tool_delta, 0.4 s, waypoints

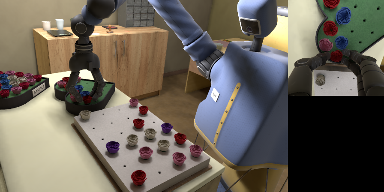R -191 408 787, 1 100 1, 80 -2 60, 32, tips 0 -28 177, 15 27 178, -15 27 178. Base. Camera 1256, 3 44 90, 100 -8 0

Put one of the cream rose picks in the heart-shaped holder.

R500500497500500500505t500498500i500501500m500501500 B500500500
